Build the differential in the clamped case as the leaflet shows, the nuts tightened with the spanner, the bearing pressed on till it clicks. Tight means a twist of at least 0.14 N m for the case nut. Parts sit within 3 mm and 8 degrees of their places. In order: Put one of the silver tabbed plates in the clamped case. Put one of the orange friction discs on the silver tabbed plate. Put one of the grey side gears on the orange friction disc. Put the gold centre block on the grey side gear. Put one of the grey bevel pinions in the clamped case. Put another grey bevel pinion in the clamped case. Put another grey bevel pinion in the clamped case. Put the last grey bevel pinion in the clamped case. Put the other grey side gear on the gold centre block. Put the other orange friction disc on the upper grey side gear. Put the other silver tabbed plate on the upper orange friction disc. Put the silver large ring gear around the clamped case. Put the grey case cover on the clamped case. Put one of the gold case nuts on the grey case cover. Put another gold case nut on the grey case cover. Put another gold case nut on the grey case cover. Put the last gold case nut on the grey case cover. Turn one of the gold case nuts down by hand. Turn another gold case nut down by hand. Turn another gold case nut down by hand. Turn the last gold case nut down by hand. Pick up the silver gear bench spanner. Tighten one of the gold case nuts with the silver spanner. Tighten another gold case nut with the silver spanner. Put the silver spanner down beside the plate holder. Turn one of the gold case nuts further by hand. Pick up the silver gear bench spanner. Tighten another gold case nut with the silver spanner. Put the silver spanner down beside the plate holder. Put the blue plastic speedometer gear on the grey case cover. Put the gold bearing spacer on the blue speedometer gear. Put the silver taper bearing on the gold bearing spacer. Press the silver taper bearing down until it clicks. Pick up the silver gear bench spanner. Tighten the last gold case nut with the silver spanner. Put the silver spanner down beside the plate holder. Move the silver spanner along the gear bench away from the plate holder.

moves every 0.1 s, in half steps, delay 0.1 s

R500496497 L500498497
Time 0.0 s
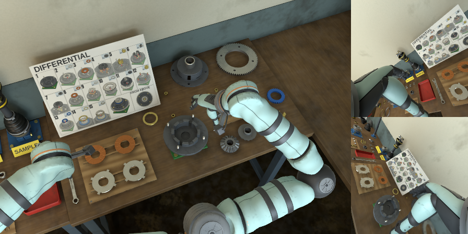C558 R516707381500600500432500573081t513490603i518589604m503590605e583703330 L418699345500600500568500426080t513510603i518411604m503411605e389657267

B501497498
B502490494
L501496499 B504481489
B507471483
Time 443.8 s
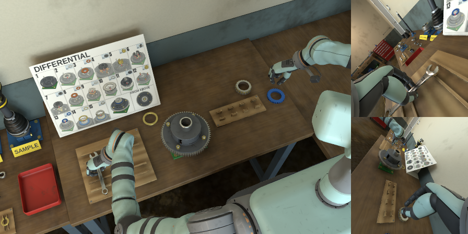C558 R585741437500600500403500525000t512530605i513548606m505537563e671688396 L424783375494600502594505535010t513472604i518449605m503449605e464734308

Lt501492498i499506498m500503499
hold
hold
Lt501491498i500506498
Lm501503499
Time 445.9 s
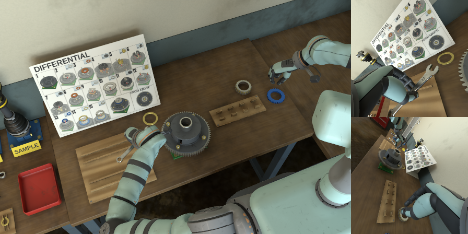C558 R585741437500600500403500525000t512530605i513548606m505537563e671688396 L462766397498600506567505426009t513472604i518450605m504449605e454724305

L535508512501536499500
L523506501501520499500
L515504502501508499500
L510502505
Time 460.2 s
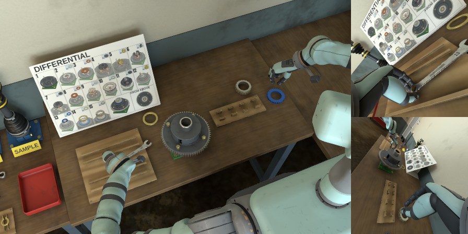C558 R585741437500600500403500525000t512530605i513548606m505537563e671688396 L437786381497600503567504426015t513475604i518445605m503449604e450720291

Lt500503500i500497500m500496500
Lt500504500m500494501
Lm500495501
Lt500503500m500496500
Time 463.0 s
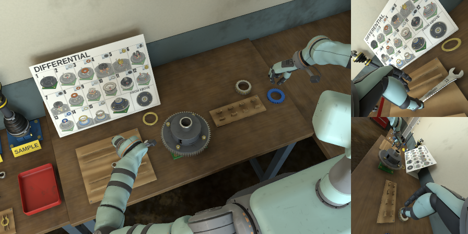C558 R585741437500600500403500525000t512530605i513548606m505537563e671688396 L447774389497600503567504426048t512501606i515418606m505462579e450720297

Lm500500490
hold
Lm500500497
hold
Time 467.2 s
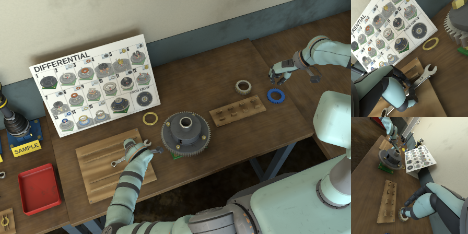C558 R585741437500600500403500525000t512530605i513548606m505537563e670688396 L455789395502600507557504418001t515470591i515449593m505463563e455727301

Lt500498498i501505497m500500498
Lm500500497
L502508496t500497498
Lm500500497
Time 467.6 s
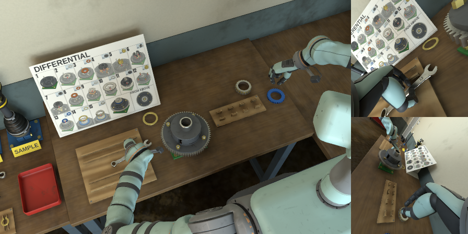C558 R585741437500600500403500525000t512530605i513548606m505537563e670688396 L455790395502600506557504418002t515471591i515449592m505463560e455727301

hold
Lm500500497
hold
L502502496
L502494496m500500498
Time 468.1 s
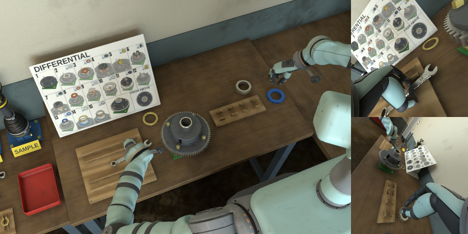C558 R585741437500600500403500525000t512530605i513548606m505537563e670688396 L455790395502600506557504418002t515471590i515449592m505463557e455727301

L503486497
L501478499
L500472497
L499472496500498500500
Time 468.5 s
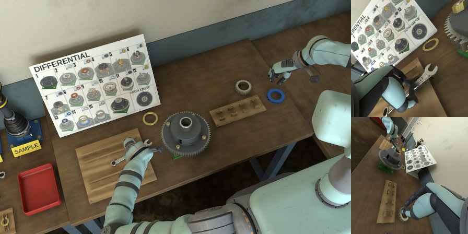C558 R585741437500600500403500525000t512530605i513548606m505537563e671688396 L455787394503600505557503418002t514471591i515449592m505463555e454725301

L493480493500490500500
L484486488500480500500
L477492483500472500500
L474496480500470500500
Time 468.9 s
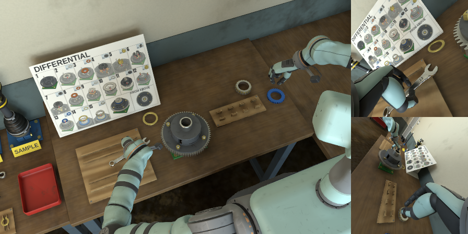C558 R585741437500600500403500525000t512530605i513548606m505537563e671688396 L452783393502600506565503424002t514471591i515449592m505463555e455726299

L473498479500468500500e506506497
L471496480500468500500
L471496480500468500500
L474498480499466501500
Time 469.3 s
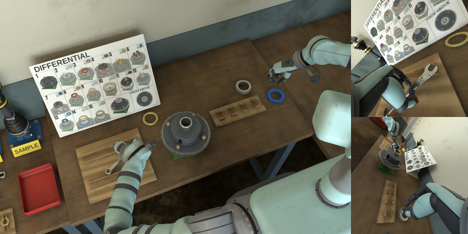C558 R585741437500600500403500525000t512530605i513548606m505537563e671688396 L446783389501600506581503442002t514471591i515449592m505463555e456727298

L474498480499466501500
L474498480500468500500
L476496482500468500500
L476496482500468500500
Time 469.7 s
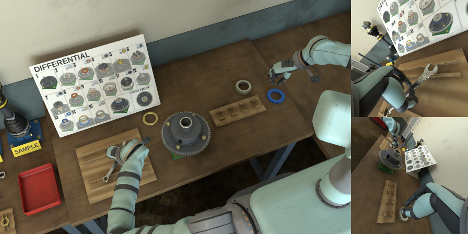C558 R585741437500600500403500525000t512530605i513548606m505537563e671688396 L440783384500600506593502464002t514471591i515449592m505463555e459730299

L476498482501468499500
L478498485501468499500
L477498483499468499500e508508515
L478496485500468497500e506506516
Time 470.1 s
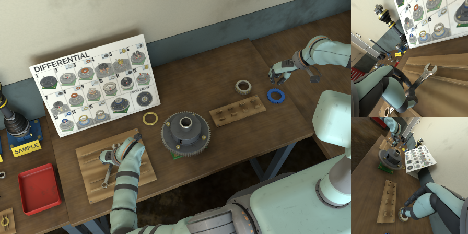C558 R585741437500600500403500525000t512530605i513548606m505537563e671688396 L435783381500600506599501488002t514471591i515450592m505463555e461733300

L478496485501468499500e511508515
L477496483501468499500e512508516
L477496483500468500500e510506518
L477496483500468500500
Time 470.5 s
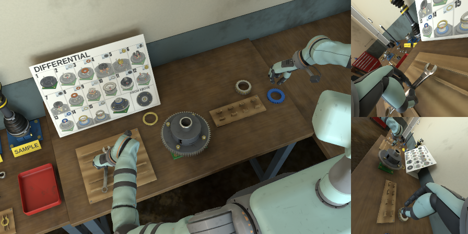C558 R585741437500600500403500525000t512530605i513548606m505537563e671688396 L429783378500600507599499512002t514471591i515450592m505463555e463734303

L480498483500468497500t501496498m500499499
L481502485500470497500
L488508489500480500500
L495512494500492500500
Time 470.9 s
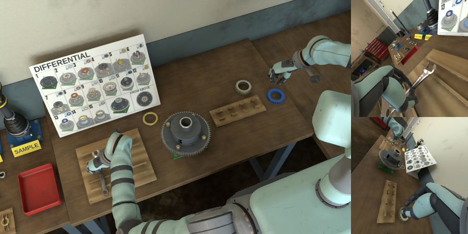C558 R585741437500600500403500525000t512530605i513548606m505537563e671688396 L425784375500600507594497535003t515471591i515450592m505462554e465736307

L497516497500498500500
L500516497
L501510499
hold
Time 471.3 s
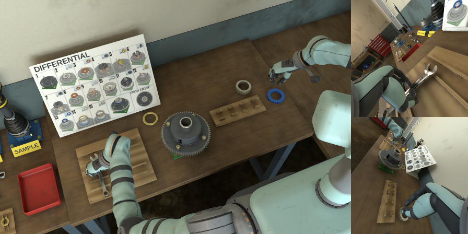C558 R585741437500600500403500525000t512530605i513548606m505537563e671688396 L424788374500600507593497537003t515472591i515450592m505462554e465736307

hold
Lt501496498i500503498
Lt500498499i500501499
Lt500501500i500500501
Li500499500
Lt500502500i500498500
Lt500503500i500497500
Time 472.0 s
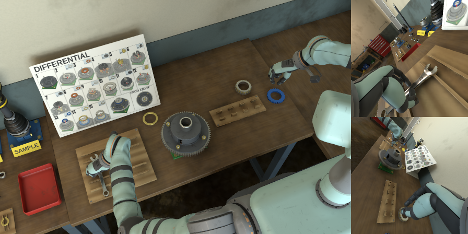C558 R585741437500600500403500525000t512530605i513548606m505537563e671688396 L424788374500600507593497536004t515473590i515449592m505462554e465736307

Lt500505500i500495500
Lt499509501i499491500m500501504
Lt499510501i499490500m500501506
Li499493500m500501506
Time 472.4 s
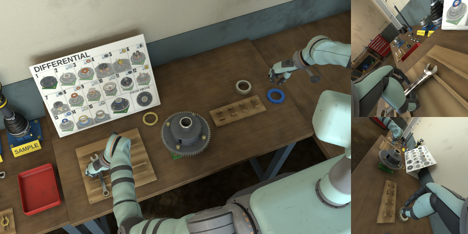C558 R585741437500600500403500525000t512530605i513548606m505537563e671688396 L424788374500600507593497536017t514481591i514440592m505463557e465736307

Lt499504500m500500504
Lt499502499i499499500
Lm500500502
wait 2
L501490499499500501500
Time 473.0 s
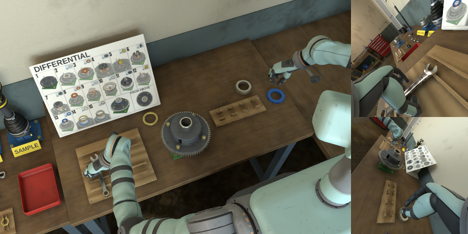C558 R585741437500600500403500525000t512530605i513548606m505537563e671688396 L424788374500600507593497536022t513485590i513437592m505464562e465736307

L501480499497500505500
L503472500494502508500
L503470500491502508500
L501472499493502507500
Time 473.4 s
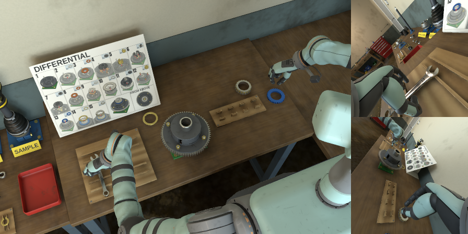C558 R585741437500600500403500525000t512530605i513548606m505537563e671688396 L425784375496600504593503536022t513485590i513437592m505464562e466736308

L501476499494502505500
L501486499
L501494499499500501500
hold
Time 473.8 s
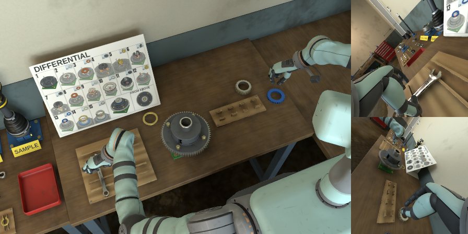C558 R585741437500600500403500525000t512530605i513548606m505537563e671688396 L425781374493600500594507535022t513485590i513437592m505464562e466736309

hold
Lt500500501i500499501
Lt501504507i500494508m499499510
Lt502512512i501484512m498488529
Lt500521511i502480510m498469539
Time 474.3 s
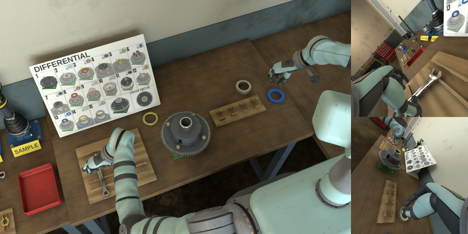C558 R585741437500600500403500525000t512530605i513548606m505537563e671688396 L425781375493600500594507535027t514488595i513432597m505464569e466736309

Lt501521506i504485505m499452531
Lt499513501m500463513
Lt499506499i503496499m500476501
Lm500489499
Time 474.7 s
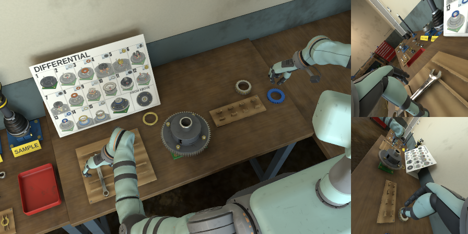C558 R585741437500600500403500525000t512530605i513548606m505537563e671688396 L425781375493600500594507535080t514509604i517413605m503419606e466736309

Lt499501500
hold
Lt500490501i500503500m500506500
L499500496500498500500t500484501i500509500m500512500
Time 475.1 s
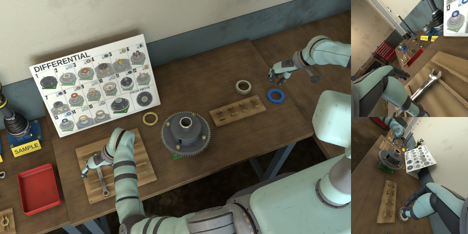C558 R585741437500600500403500525000t512530605i513548606m505537563e671688396 L425781375493600500594507535080t513511603i518414605m503411605e466736309

Lt500488501i500509500m500512500
L499500499t500489500i500507499m500512500
Lt500488500i500508499m500512500
Lt500488500i500510500m500512500
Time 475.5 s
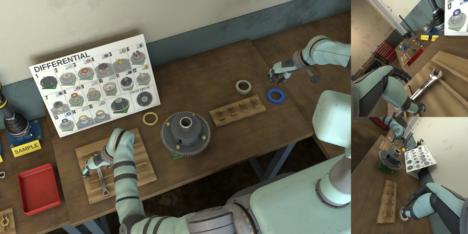C558 R585741437500600500403500525000t512530605i513548606m505537563e671688396 L424781374493600500593507535055t513494605i518425606m503426605e466736309

L500496497t500489500i500511500m500512500
Lt500492500i500511500m500505500e494496500
Lt500498500i500506500m500505500
L501502499i500502500m500501500
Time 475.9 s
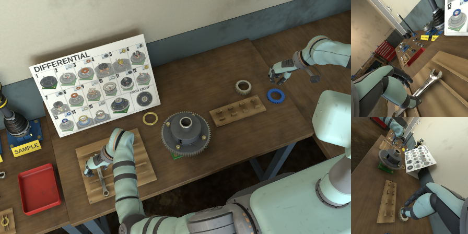C558 R585741437500600500403500525000t512530605i513548606m505537563e671688396 L424781374493600500593507535030t513482605i518439606m503438605e466736309

L500508497t500497499i500503499m500503499
L500512497t500498500i500502500m500502500
L500512497t500498500i500503500m500501500
L501510499t500494499i500505499m500502500
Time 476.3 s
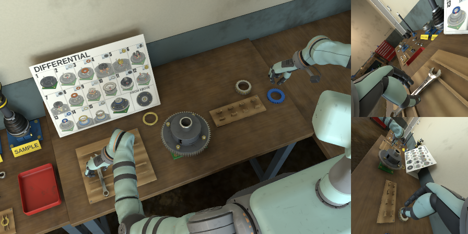C558 R585741437500600500403500525000t512530605i513548606m505537563e671688396 L424784374493600500593507535026t513480604i518442605m503441605e466736309

L501508499t499500500i500499500m500501500
L500506497t500501500i500498500
L499504499m500499500
hold
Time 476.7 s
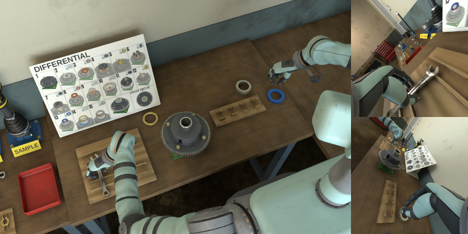C558 R585741437500600500403500525000t512530605i513548606m505537563e671688396 L424786374493600500593507535024t513479604i518442605m503442605e466736310

hold
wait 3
Lt500495500i500505500m500505500
Lt500490500i500510500m500511500
Lt500497500i500502500m500501500
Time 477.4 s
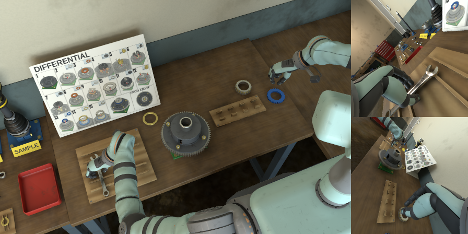C558 R585741437500600500403500525000t512530605i513548606m505537563e671688396 L424786374493600500593507535017t513476604i518446605m503446605e466736310

Li500501500m500501500
Lt500496500i500504500m500504500
Lt500497500i500503500m500502500
Lt500493498i500505498m500503499
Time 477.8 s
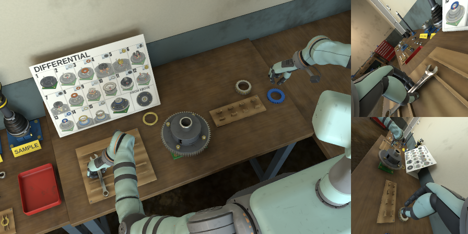C558 R585741437500600500403500525000t512530605i513548606m505537563e671688396 L424786374493600500593507535011t513473605i518449606m503449605e466736310

Lt501492498i500505498
Li500506499m500503499
hold
Li499506498
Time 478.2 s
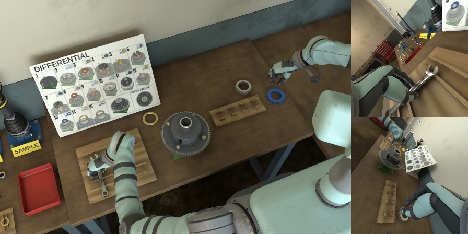C558 R585741437500600500403500525000t512530605i513548606m505537563e671688396 L424786374493600500593507535010t513472604i518450606m503449605e466736310

Li499505498
hold
L501494499
L501486499
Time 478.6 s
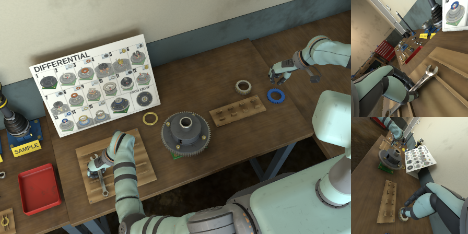C558 R585741437500600500403500525000t512530605i513548606m505537563e671688396 L424786374493600500593507535010t513472605i517450605m503449605e466736310

L501482499
L500480497
L500484497
L501490499
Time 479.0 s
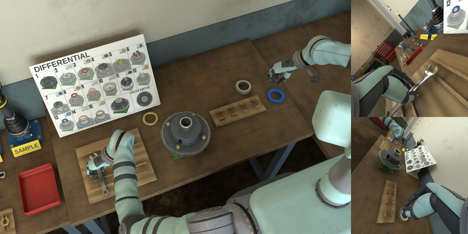C558 R585741437500600500403500525000t512530605i513548606m505537563e671688396 L424783374493600500593507535010t513472605i517450605m503449605e466736309

hold
Lt500492497
hold
hold
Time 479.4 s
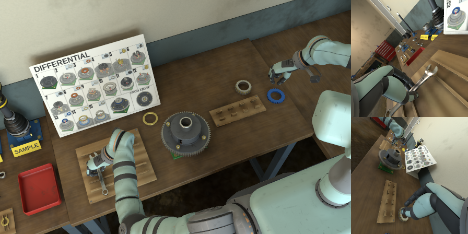C558 R585741437500600500403500525000t512530605i513548606m505537563e671688396 L424783374493600500593507535009t513472604i517450605m503449605e466736309

L513488496500508500500
L530476495500520500500
L553460496500536500500e491502457
L573448494499550499500e486498448
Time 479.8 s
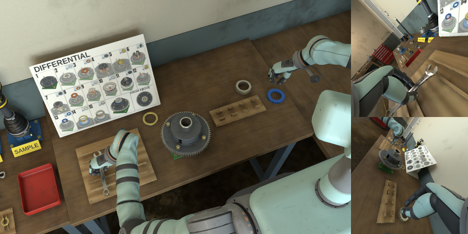C558 R585741437500600500403500525000t512530605i513548606m505537563e671688396 L431778374492600501598507521009t513472604i517450605m503449605e466737303

L583442493499556499500e486494448
L584444500499560499500e482488459
L574458525497562497500e475478487
L561474550497562497500e471470513
